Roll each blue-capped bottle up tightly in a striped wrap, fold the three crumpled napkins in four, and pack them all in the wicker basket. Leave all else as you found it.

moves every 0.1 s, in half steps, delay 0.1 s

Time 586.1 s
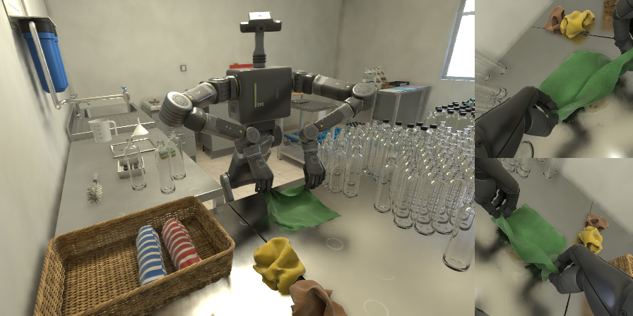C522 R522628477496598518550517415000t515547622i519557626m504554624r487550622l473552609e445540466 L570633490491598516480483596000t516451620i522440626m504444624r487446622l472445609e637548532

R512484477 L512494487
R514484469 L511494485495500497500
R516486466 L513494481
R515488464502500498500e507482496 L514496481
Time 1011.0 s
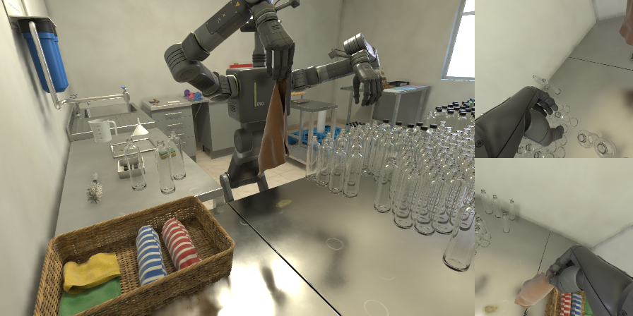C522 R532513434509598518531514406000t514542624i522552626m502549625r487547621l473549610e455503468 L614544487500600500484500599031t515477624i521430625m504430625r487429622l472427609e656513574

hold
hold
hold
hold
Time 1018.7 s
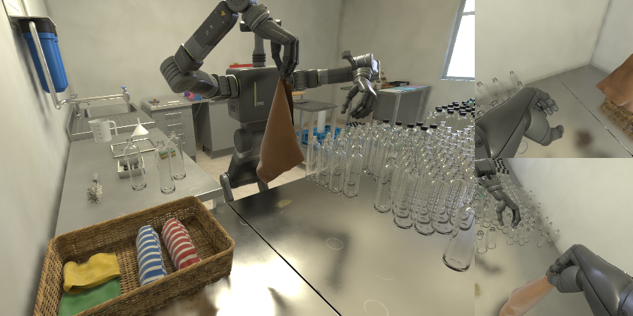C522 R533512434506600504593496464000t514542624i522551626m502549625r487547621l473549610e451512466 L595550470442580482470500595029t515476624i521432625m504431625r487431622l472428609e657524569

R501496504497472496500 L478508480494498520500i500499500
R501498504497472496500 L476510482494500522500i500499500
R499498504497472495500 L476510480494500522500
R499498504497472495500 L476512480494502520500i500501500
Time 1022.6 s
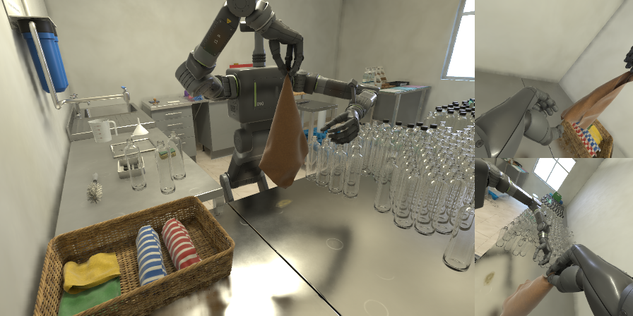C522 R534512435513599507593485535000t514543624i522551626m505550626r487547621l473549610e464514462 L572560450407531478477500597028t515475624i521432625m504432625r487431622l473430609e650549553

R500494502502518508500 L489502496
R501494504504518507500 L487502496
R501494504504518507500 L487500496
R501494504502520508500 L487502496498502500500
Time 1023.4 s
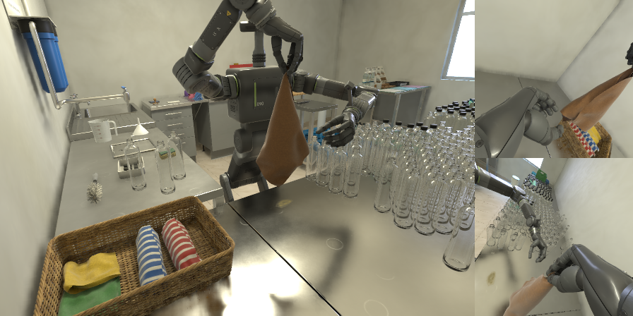C522 R534510435504600508599495510000t514543624i522552626m505551626r487547621l473549610e462512463 L568562448407531480479500598028t515475624i521432625m504432625r487431622l473430609e647550549

R501494504502518508500 L487500496500502500500
R503494504502518508500 L487500496
R503496504501518506500 L489500498
R501494504501516506500 L491502498
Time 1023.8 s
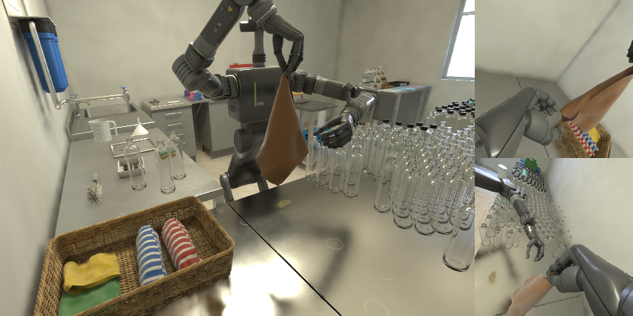C522 R534510434500600509600500497000t514543624i522552626m505551626r487547621l473549610e462510464 L565562446407531481480500598028t515475624i521432625m504432625r487431622l473430609e646551547

R498496502501512504500 L494500499
R500496502501508504500 L494500499
hold
R501496504500502502500
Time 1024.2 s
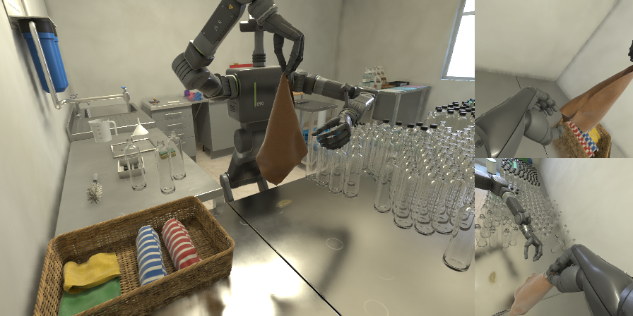C522 R534509434498599510599503489000t514543624i522552626m505551626r487547621l473549610e462509464 L564563446407531481480500598028t515475624i521432625m504432625r487431622l473430609e645551546

hold
hold
hold
hold
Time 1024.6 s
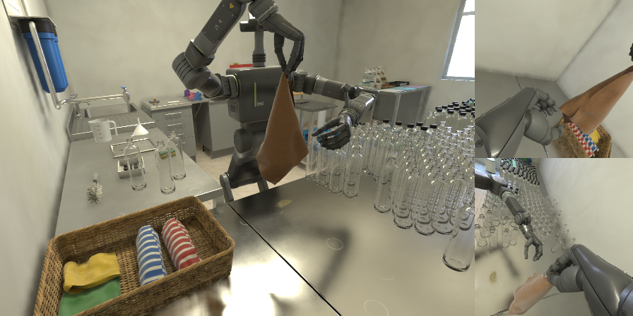C522 R534509435497599511599504489000t514543624i522552626m505551626r487547621l473549610e462509464 L564563446407531481480500598028t515475624i521432625m504432625r487431622l473430609e645551546

hold
R501498504
hold
hold
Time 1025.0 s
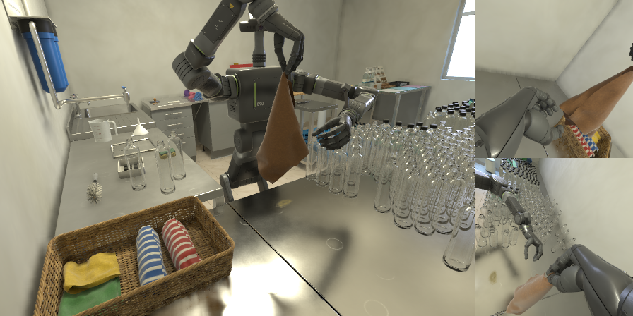C522 R534509435498599511599504489000t514543624i522552626m505551626r487547621l473549610e462509464 L564563446407531481480500598028t515475624i521432625m504432625r487431622l473430609e645551546

R501498504
hold
hold
hold
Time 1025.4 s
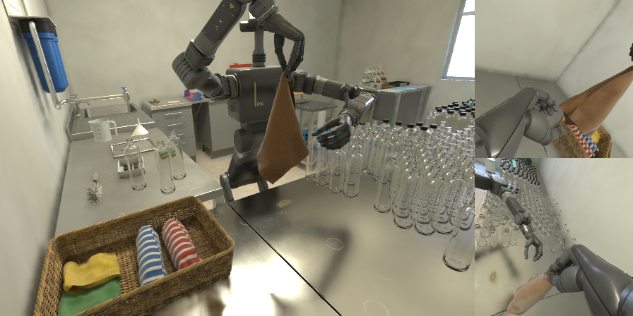C522 R534509435498599511599504489000t514543624i522552626m505551626r487547621l473549610e462509464 L564563446407531481480500598028t515475624i521432625m504432625r487431622l473430609e645551546

hold
hold
hold
hold
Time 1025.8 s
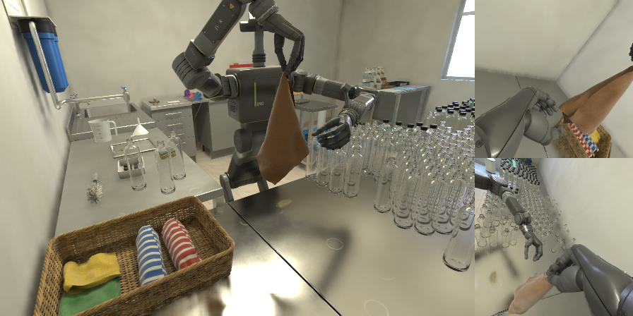C522 R534509435498599511599504489000t514543624i522552626m505551626r487547621l473549610e462509464 L564563446407531481480500598028t515475624i521432625m504432625r487431622l473430609e645551546

hold
hold
hold
hold
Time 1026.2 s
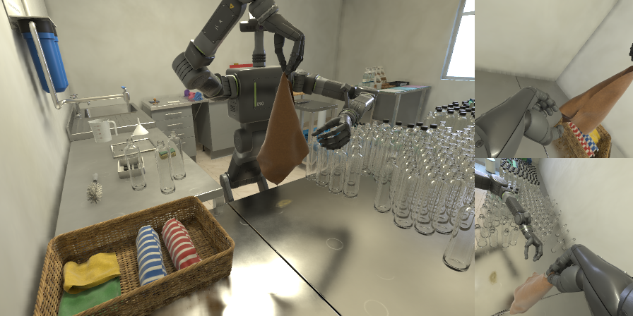C522 R534509435498599511599504489000t514543624i522552626m505551626r487547621l473549610e462509464 L564563446407531481480500598028t515475624i521432625m504432625r487431622l473430609e645551546

hold
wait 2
L495498503
L488500502e496492491
L480502502e496488489
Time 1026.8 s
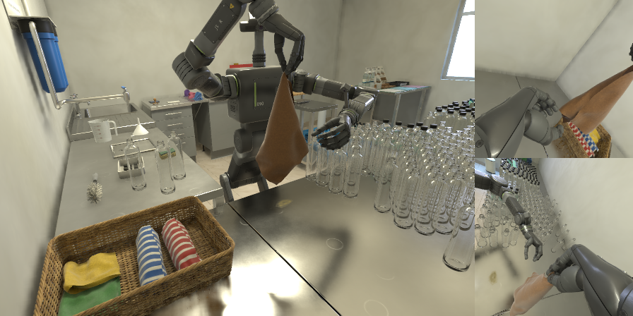C522 R534509435498599511599504489000t514543624i522552626m505551626r487547621l473549610e462509464 L563563446407531481480500598028t515475624i521432625m504432625r487431622l473430609e645551546

L476502503e493488485
L472502502e491490484
L469502500
L469504498
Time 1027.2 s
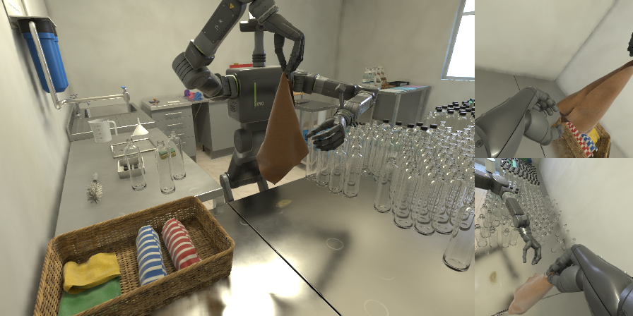C522 R534509435498599510599504489000t514543624i522552626m505551626r487547621l473549610e462509464 L558564445407531481480500598028t515475624i521432625m504432625r487431622l473430609e644548543

L469502498
L469500496
L469500496
L473502495
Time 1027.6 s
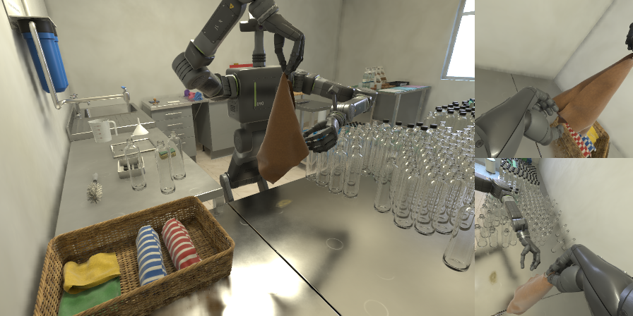C522 R534509435498599511599504489000t514543624i522552626m505551626r487547621l473549610e462509464 L552565444407531481480500598028t515475624i521432625m504432625r487431622l473430609e641552540

L474500495
L481498496
L485498499
hold
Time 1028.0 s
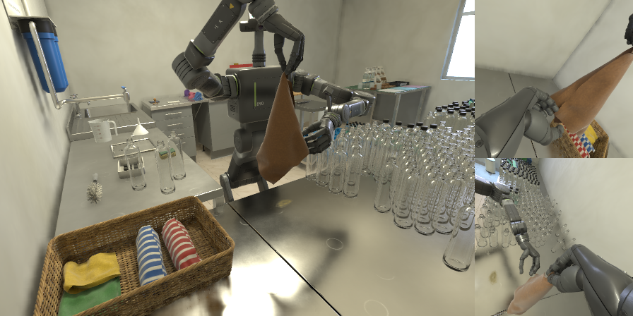C522 R534509435498599511599504489000t514543624i522552626m505551626r487547621l473549610e462509464 L547565443407531481480500598028t515475624i521432625m504432625r487431622l473430609e637556537

L498498502
hold
hold
hold
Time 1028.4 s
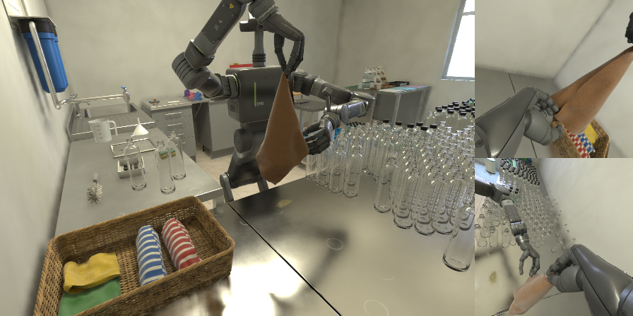C522 R534509435498599511599504489000t514543624i522552626m505551626r487547621l473549610e462509464 L547565443407531481480500598028t515475624i521432625m504432625r487431622l473430609e636556537

hold
hold
L501496504
hold
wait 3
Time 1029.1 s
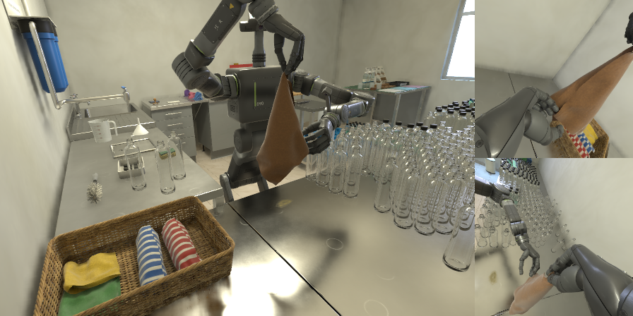C522 R534509435498599511599504489000t514543624i522552626m505551626r487547621l473549610e462509464 L547565443407531481480500598028t515475624i521432625m504432625r487431622l473430609e637556537

hold
hold
hold
hold
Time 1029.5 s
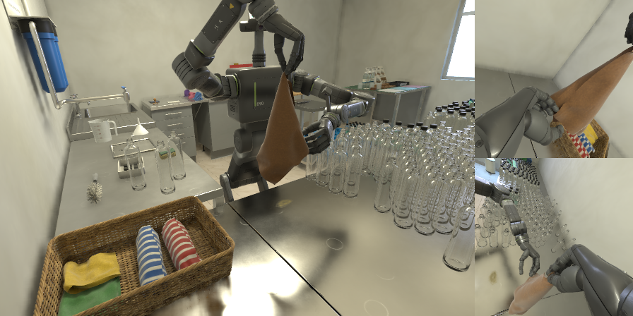C522 R534509435498599511599504489000t514543624i522552626m505551626r487547621l473549610e462509464 L547565443407531481480500598028t515475624i521432625m504432625r487431622l473430609e637556537

hold
hold
hold
hold
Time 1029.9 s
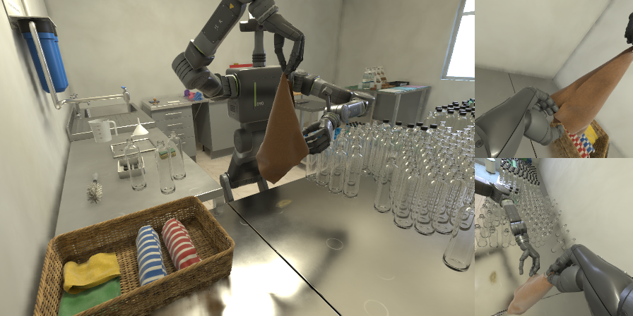C522 R534509435498599511599504489000t514543624i522552626m505551626r487547621l473549610e462509464 L547565443407531481480500598028t515475624i521432625m504432625r487431622l473430609e637556537

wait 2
L500498502
L500496500
L501496496
L499496494
L497498495
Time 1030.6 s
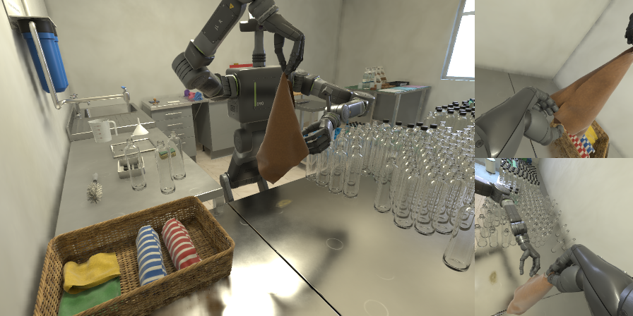C522 R534509435498599511599504489000t514543624i522552626m505551626r487547621l473549610e462509464 L547565442407531481480500598028t515475624i521432625m504432625r487431622l473430609e636556536

L491498498
L489498498
L488498500
L488498500
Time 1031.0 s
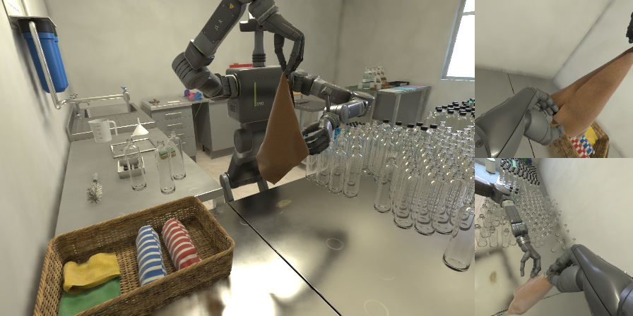C522 R534509435498599511599504489000t514543624i522552626m505551626r487547621l473549610e462509464 L545565441407531481480500598028t515475624i521432625m504432625r487431622l473430609e635556535

L488496500
L488496500
L488496502
L489498504
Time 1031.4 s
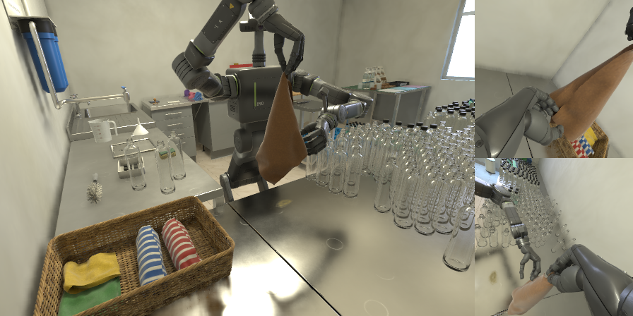C522 R534509435498599511599504489000t514543624i522552626m505551626r487547621l473549610e462509464 L543565440407531481480500598028t515475624i521432625m504432625r487431622l473430609e633557533

L491496506
L493496507
L495498507
L497498505
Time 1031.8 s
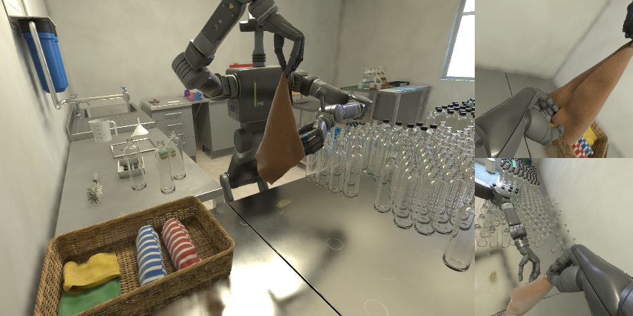C522 R534509435498599511599504489000t514543624i522552626m505551626r487547621l473549610e462509464 L541564440407531481480500598028t515475624i521432625m504432625r487431622l473430609e632559533

hold
hold
hold
hold
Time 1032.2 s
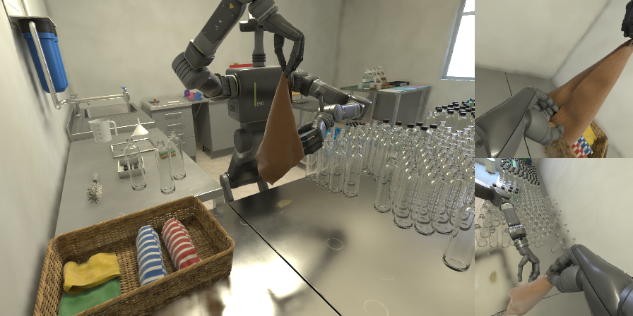C522 R534509435498599511599504489000t514543624i522552626m505551626r487547621l473549610e462509464 L540564440407531481480500598028t515475624i521432625m504432625r487431622l473430609e632559533

hold
hold
hold
hold
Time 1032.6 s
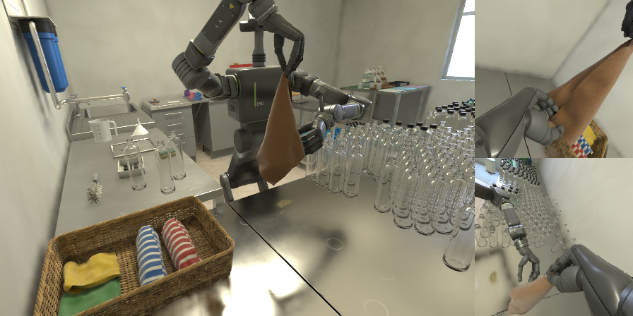C522 R534509435498599511599504489000t514543624i522552626m505551626r487547621l473549610e462509464 L540564440407531481480500598028t515475624i521432625m504432625r487431622l473430609e632559533

hold
hold
L507498505500502500500
L516498507e515478503
Re498496502 L524500509500502500500e522470508
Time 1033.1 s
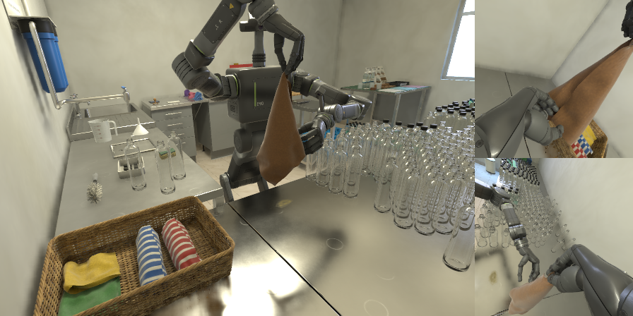C522 R534509435498599511599504489000t514543624i522552626m505551626r487547621l473549610e462509464 L541564441407531481481500598028t515475624i521432625m504432625r487431622l473430609e632559533

L529500511500504500500e525464511
L535502511500506500500
L538506509500506500500e523458512
L540510508500508500500e518492517
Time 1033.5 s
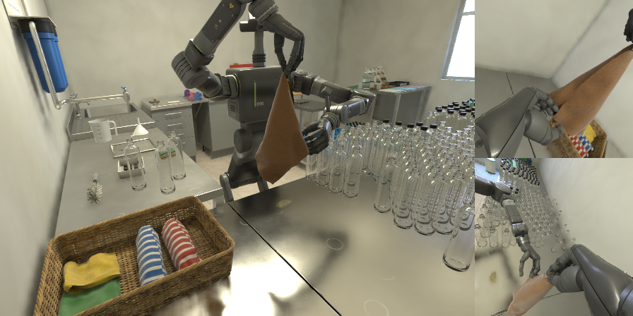C522 R534509435498599511599504489000t514543624i522552626m505551626r487547621l473549610e462508465 L546565442406531484483500599028t515475624i521432625m504432625r487431622l473430609e637552535

L540512506500510500500
L536516507500512500500
L534518505498512500500
L527520503498512500500
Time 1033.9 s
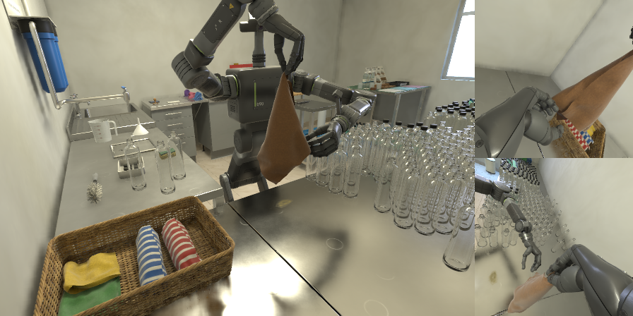C522 R534510435498599511599504489000t514543624i522552626m505551626r487547621l473549610e462508465 L554568443406531490489500599028t515475624i521432625m504432625r487431622l473430609e639556539

L523522502500510500500
L516518501500508500500
L513514502500506500500
L506506501
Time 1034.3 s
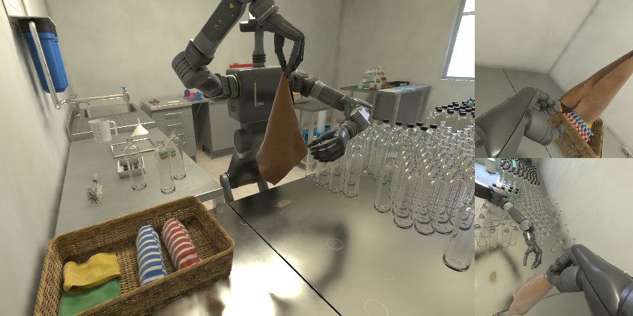C522 R534509435498599511599504489000t514543624i522552626m505551626r487547621l473549610e462508465 L559572443405531496496500600028t515475624i521432625m504432625r487431622l473430609e636565541

hold
hold
L501498504
hold
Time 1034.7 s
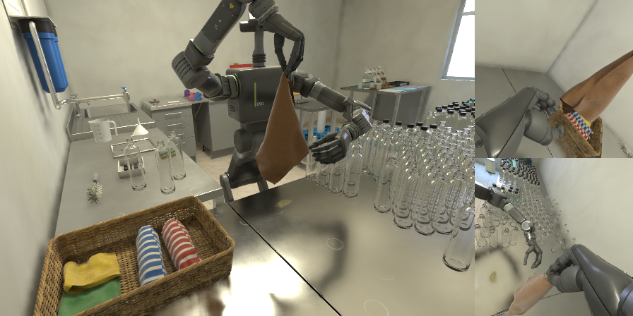C522 R534509435498599511599504489000t514543624i522552626m505551626r487547621l473549610e462508465 L560573443405531498498500600028t515475624i521432625m504432625r487431622l473430609e635566541

hold
hold
hold
hold
